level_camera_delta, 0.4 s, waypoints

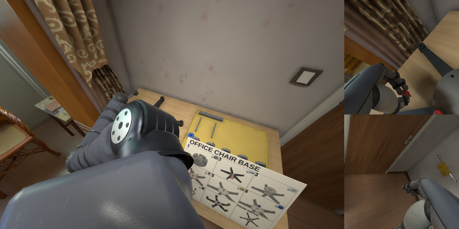R 489 238 -245, 0 100 0, 95 0 32, 96, tips 15 -12 123, 21 106 124, 4 106 125, -13 107 122, -28 104 102. L -325 620 562, 0 100 0, 74 0 -67, 8, tips 15 -36 124, 23 -59 125, 6 -57 125, -10 -41 57, -21 -41 52. Base. Head 72 48. Camera 736, 0 74 67, 100 0 0

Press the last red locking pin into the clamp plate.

R500500499 L567510572500497501492t501486496i499507498m500508497r499499499l500499499 B500500500
